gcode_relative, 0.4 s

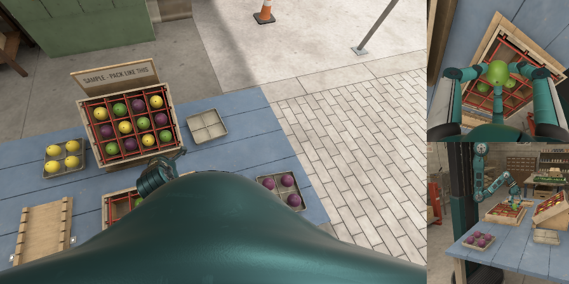R 286 148 138, 1 -1 -100, -95 -31 -1, 42, tips 0 -29 152, 25 15 152, -25 15 152. Base. Camera 94 -1 799, 47 -1 -88, -1 -100 0

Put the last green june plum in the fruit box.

G91 G1 X-90.6 Y69.1 Z-0.9 A0.3 B0.1 C11.8 S27.0
